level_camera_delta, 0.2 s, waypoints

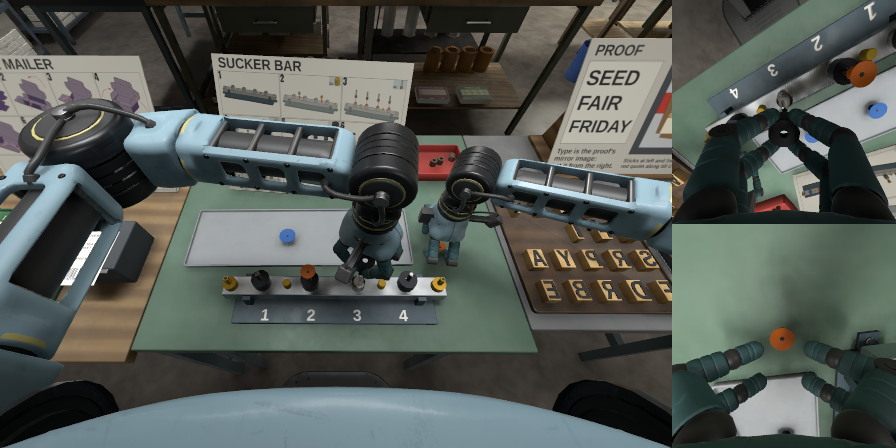R 211 536 287, 1 100 -1, -13 0 -99, 34, tips 18 -25 110, 19 25 110, -19 25 110, -19 -25 110. L 49 426 199, 0 100 0, -87 0 49, 8, tips 18 12 130, 19 -12 130, -19 -12 130, -19 11 130. Base. Head 0 57. Camera 561, 0 84 54, 100 0 0

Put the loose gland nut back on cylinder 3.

R500503500500500500499t500499500i500500500m500500500r500500500 L500500500500500500492t499495498i503508497m504507497r504492497 B500500500 E499500
